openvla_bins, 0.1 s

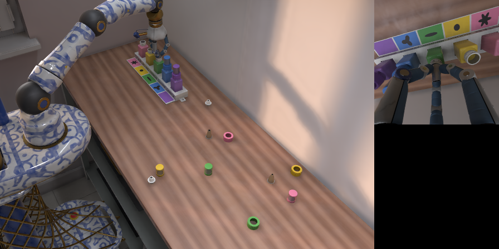R -133 -329 1778, 2 70 71, 21 -70 69, 13, tips 0 -15 146, 12 7 146, -13 7 146. Base. Camera 1110, 1 -73 -69

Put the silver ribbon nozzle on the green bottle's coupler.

128 128 128 128 128 128 27 128 121 131 137 134 132 119 134 133 128 128 128
